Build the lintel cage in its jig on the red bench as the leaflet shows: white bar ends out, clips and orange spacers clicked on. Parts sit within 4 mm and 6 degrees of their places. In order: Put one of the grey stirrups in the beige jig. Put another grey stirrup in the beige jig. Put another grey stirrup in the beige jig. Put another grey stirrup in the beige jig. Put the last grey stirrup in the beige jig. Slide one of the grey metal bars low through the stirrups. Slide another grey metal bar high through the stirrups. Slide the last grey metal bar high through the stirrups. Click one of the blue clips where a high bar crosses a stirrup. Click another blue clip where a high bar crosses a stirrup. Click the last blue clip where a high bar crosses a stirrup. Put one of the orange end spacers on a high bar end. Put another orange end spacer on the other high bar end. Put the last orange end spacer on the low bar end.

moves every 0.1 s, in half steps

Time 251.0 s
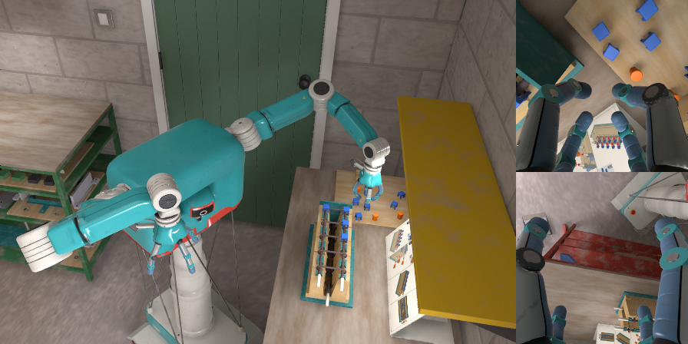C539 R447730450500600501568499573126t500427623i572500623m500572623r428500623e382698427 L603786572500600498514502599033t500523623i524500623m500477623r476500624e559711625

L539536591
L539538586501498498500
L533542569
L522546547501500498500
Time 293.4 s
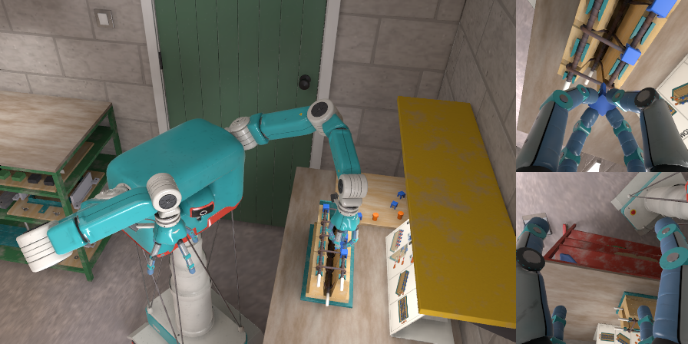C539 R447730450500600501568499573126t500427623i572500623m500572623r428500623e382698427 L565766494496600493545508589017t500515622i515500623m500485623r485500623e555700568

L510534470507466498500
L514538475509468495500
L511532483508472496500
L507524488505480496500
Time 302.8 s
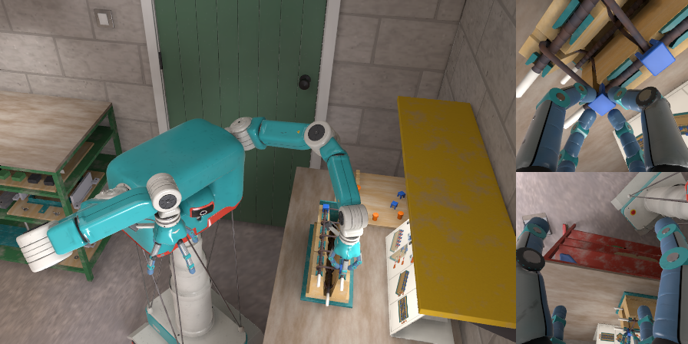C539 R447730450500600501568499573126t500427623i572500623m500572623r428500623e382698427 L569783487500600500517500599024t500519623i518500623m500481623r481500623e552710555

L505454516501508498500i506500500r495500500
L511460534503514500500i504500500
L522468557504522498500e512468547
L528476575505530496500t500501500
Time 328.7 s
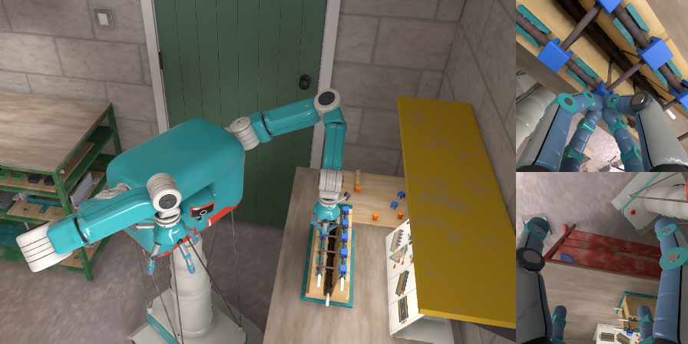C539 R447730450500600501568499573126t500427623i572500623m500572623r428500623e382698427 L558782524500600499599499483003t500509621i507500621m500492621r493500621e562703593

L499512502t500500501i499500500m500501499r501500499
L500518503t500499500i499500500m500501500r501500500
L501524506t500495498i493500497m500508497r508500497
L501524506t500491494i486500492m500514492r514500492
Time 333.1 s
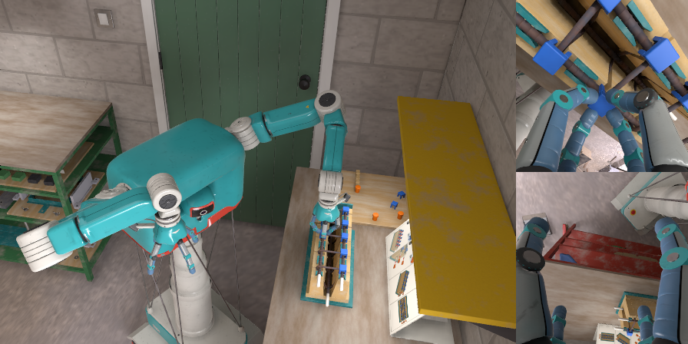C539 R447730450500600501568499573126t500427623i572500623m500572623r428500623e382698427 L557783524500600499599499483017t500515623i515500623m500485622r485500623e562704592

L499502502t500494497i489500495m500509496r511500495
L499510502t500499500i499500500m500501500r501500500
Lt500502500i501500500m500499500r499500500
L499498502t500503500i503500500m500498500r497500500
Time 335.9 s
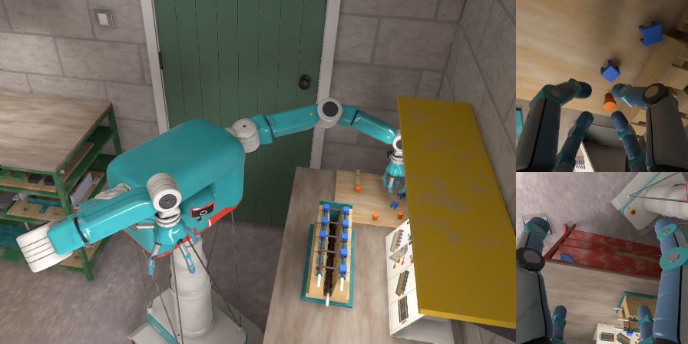C539 R447730450500600501568499573126t500427623i572500623m500572623r428500623e382698427 L637797595504599487561508579033t500523623i524500624m500477623r477500623e565724617

L521532512501492498500
L509526502
L503512500
L499502502
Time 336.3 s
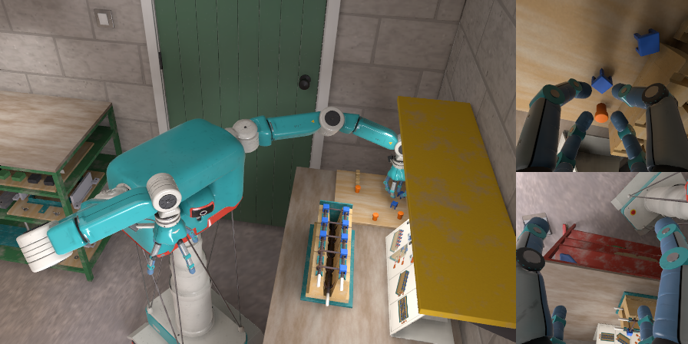C539 R447730450500600501568499573126t500427623i572500623m500572623r428500623e382698427 L639802595504599487559508580033t500523623i524500624m500477623r477500623e567731613

hold
hold
L500508500
L501520498
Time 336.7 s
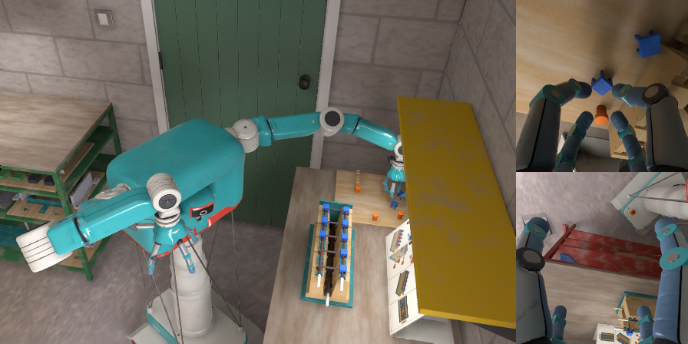C539 R447730450500600501568499573126t500427623i572500623m500572623r428500623e382698427 L639803595505599487559507580033t500523623i524500624m500477623r477500623e567731613

L501532496
L501540496
L501534496
L501526496
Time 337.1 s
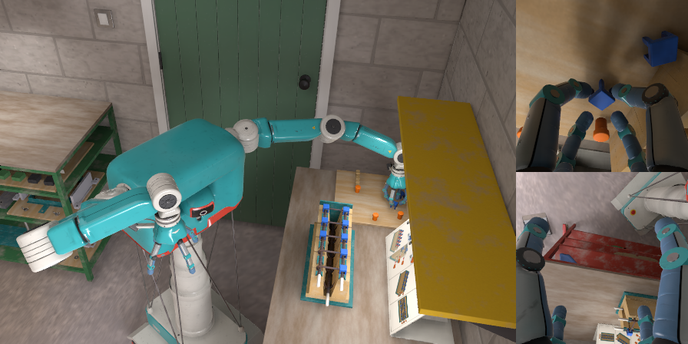C539 R447730450500600501568499573126t500427623i572500623m500572623r428500623e382698427 L639811594504599487559508580033t500523623i524500624m500477623r477500623e568737610

L500512500
hold
hold
hold
Lt500496500i494500499m500504500r506500499
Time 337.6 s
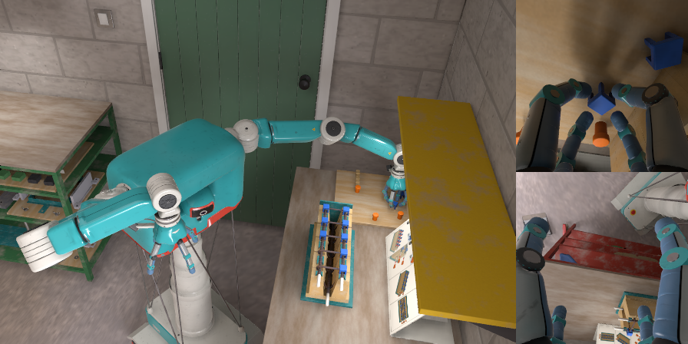C539 R447730450500600501568499573126t500427623i572500623m500572623r428500623e382698427 L639813594505599487559507580032t500523623i523500624m500477623r477500623e568739609

hold
Lt500496501i494500500m500504501r505500500
Lt500496500i496500500m500505500r504500500
Lt500499499i498500499m500503499r502500499
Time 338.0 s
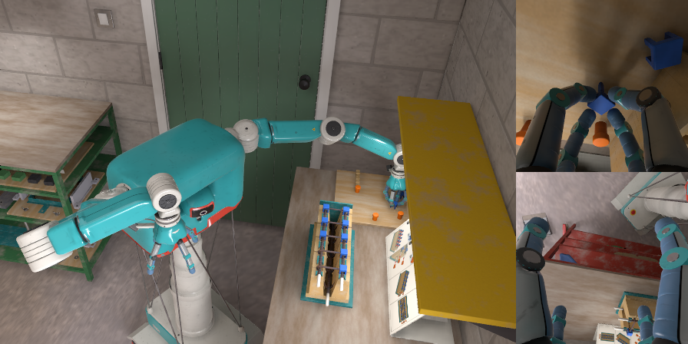C539 R447730450500600501568499573126t500427623i572500623m500572623r428500623e382698427 L639813594505599487559507580022t500518623i517500623m500482623r483500623e568739609

Lt500494498i492500497m500508497r508500497
Lt500493497i490500495m500510495r510500495
Li490500496r510500496
L498496503
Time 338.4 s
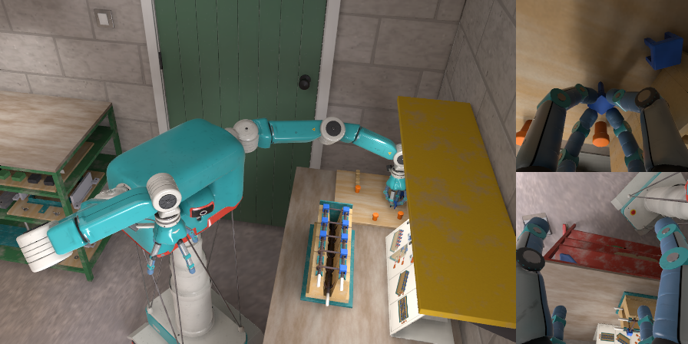C539 R447730450500600501568499573126t500427623i572500623m500572623r428500623e382698427 L639813594505599487559507580018t500515622i516500622m500484622r485500622e568738609

L497496508
L497496510
L494500511
L495500509
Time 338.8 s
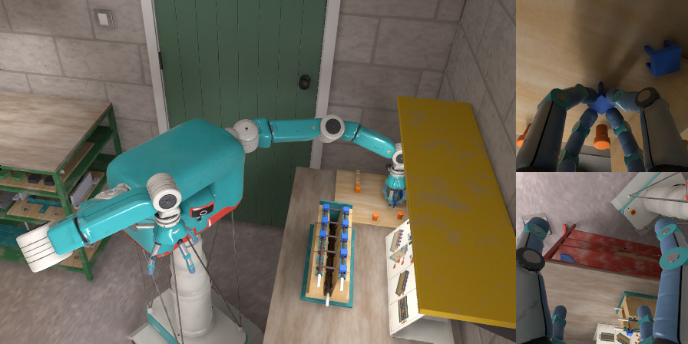C539 R447730450500600501568499573126t500427623i572500623m500572623r428500623e382698427 L639813596505599487559507580018t500515622i516500622m500484622r485500622e567738611

hold
Lt500498499i495500498m500504498r504500498
Lt500499500i499500500m500501500r501500500
Lt500502500i502500500m500499500r498500500
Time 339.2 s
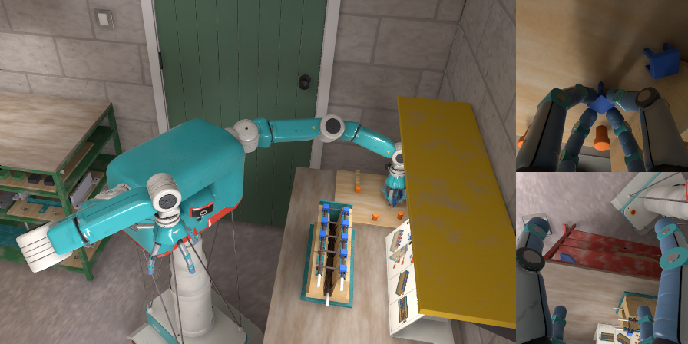C539 R447730450500600501568499573126t500427623i572500623m500572623r428500623e382698427 L639813596505599487559507580019t500516623i516500623m500483623r484500623e567737611

Lt500503500i503500500m500497500r497500500
Lt500504500i504500500m500496500r496500500
Lt500505500i505500500m500495500r494500500
Lt500504500i505500500
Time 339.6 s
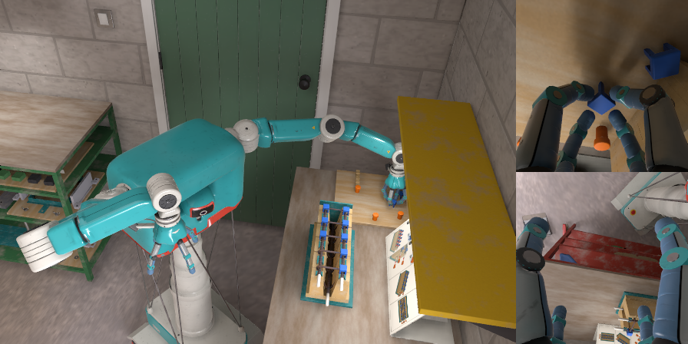C539 R447730450500600501568499573126t500427623i572500623m500572623r428500623e382698427 L639813596505599487559507580029t500521622i521500623m500479623r480500623e567738611

Lt500503500m500497500
hold
Lt500501501r499500501
L497498500502500501500
L498498499509498505500r499500500
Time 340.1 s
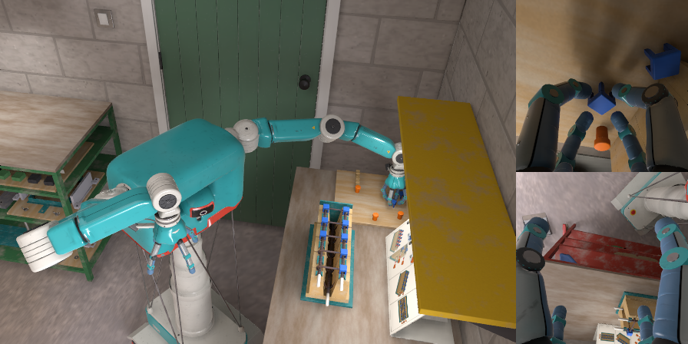C539 R447730450500600501568499573126t500427623i572500623m500572623r428500623e382698427 L638813596504599488559507580033t500523623i523500623m500477623r477500623e567738611

L501496498516498505500
L501496496518500506500
L500496497514500505500
hold
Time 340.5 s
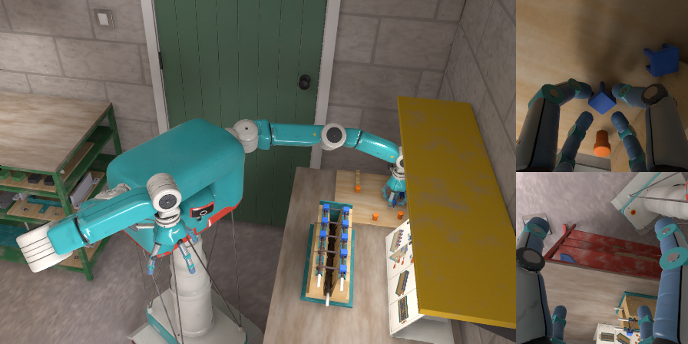C539 R447730450500600501568499573126t500427623i572500623m500572623r428500623e382698427 L639813596500600499558501581033t500523623i523500623m500477623r476500623e568742603

hold
hold
hold
L500498503t500495499i497500500m500503500r503500500
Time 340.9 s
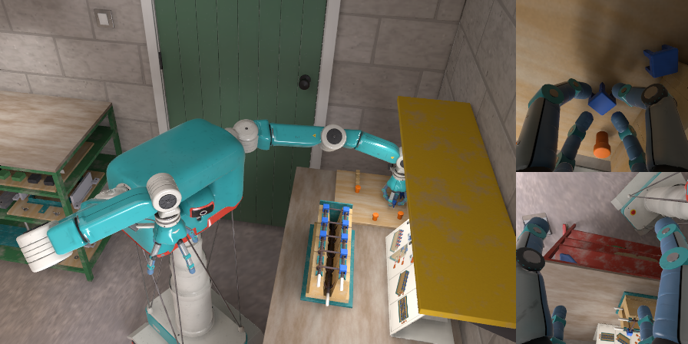C539 R447730450500600501568499573126t500427623i572500623m500572623r428500623e382698427 L639813596500600500558500581033t500523623i523500623m500477623r476500623e569742602

L499498504i496500500m500504500r504500500
Lt500495500
Lt500496500i496500500m500504500r504500500
Lt500496500i496500500m500504500r504500500
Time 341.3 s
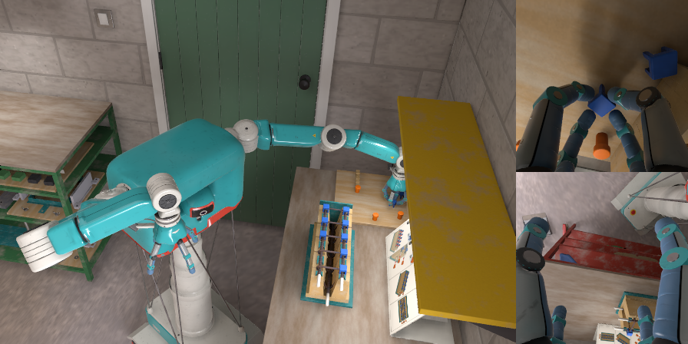C539 R447730450500600501568499573126t500427623i572500623m500572623r428500623e382698427 L639813596500600500558500581022t500517623i519500623m500481623r481500623e568742603

Lt500495500i496500500m500504500r504500500
Li495500500m500504500r505500500
Lt500501500i495500500m500499500r505500500
Lt500498499i499500499m500502499r501500499
Lt500493497i492500496m500509496r508500496
Lt500487494i485500492m500517492r515500492
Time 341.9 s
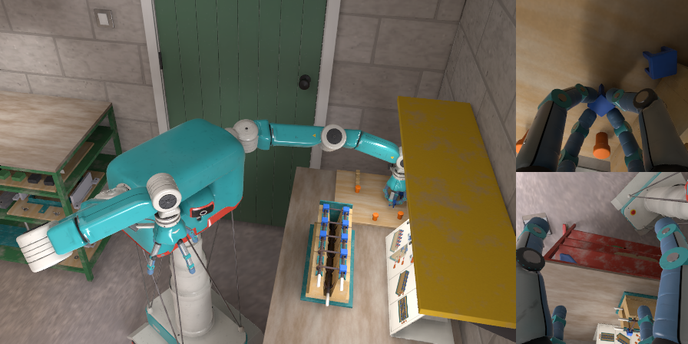C539 R447730450500600501568499573126t500427623i572500623m500572623r428500623e382698427 L639813596500600500558500581018t500514623i515500623m500483623r484500623e568742603

Lt500485492i481500489m500521489r520500489
Lm500520489
L500494500
L500490500t500487493
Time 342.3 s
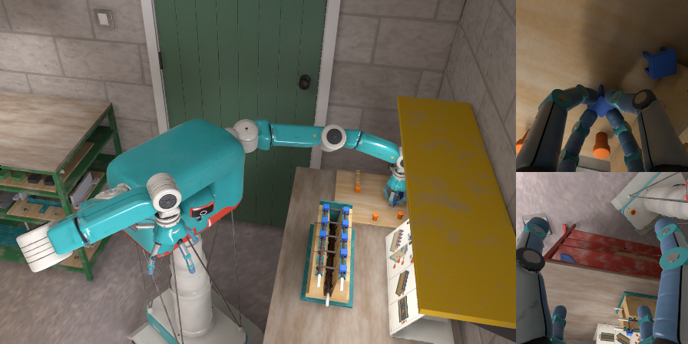C539 R447730450500600501568499573126t500427623i572500623m500572623r428500623e382698427 L639812596500600500558500581017t500514623i515500622m500484623r485500623e569742602

L498482499
L498472499
L495452496499502494500
L489434491497504490500
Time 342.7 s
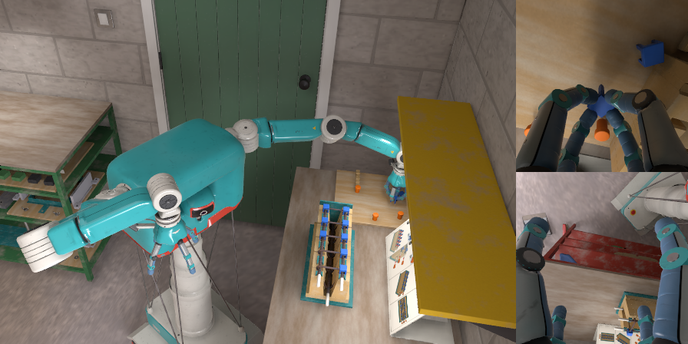C539 R447730450500600501568499573126t500427623i572500623m500572623r428500623e382698427 L638805595502600500559499581017t500514623i515500622m500484623r485500623e568735606

L473438482495510491500
L460454467495516494500e479430547
L445464450497522498500
L432464437499526502500
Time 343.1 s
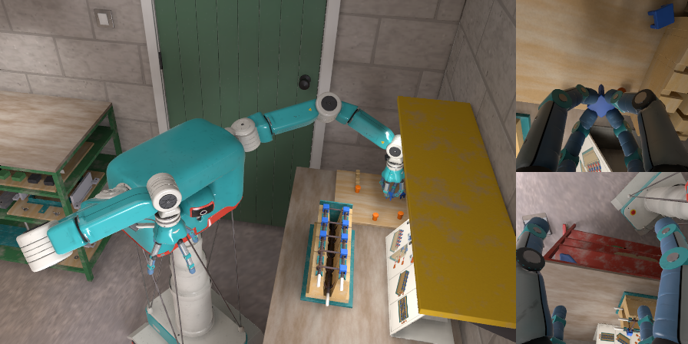C539 R447730450500600501568499573126t500427623i572500623m500572623r428500623e382698427 L628795586506600496569498572017t500514623i515500622m500484623r485500623e564719617

L426462432499528504500
L424462431501530506500
L424462428502530504500
L424462431500530503500
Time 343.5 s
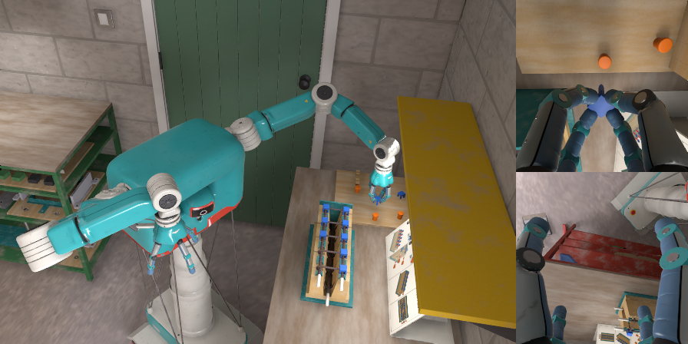C539 R447730450500600501568499573126t500427623i572500623m500572623r428500623e382698427 L612787571503600496584500554017t500514623i515500622m500484623r485500623e561711621

L424462431499530504500e493474492
L424462431499530504500
L425462430501530506500
L427462431501528506500
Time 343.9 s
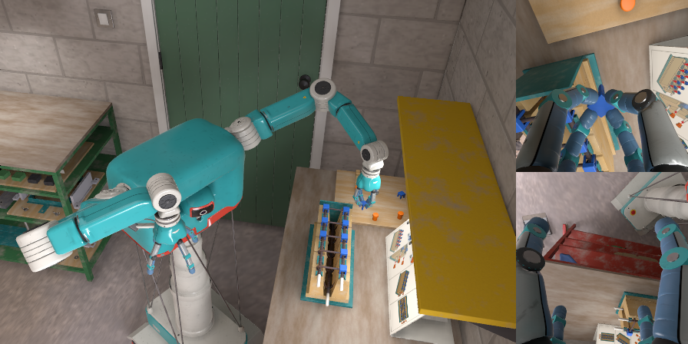C539 R447730450500600501568499573126t500427623i572500623m500572623r428500623e382698427 L595779555499600496594502534017t500514623i515500622m500484623r485500623e560706618

L425462430500528503500
L424464431500530503500
L425464430499530504500e498474453
L427466428500530503500
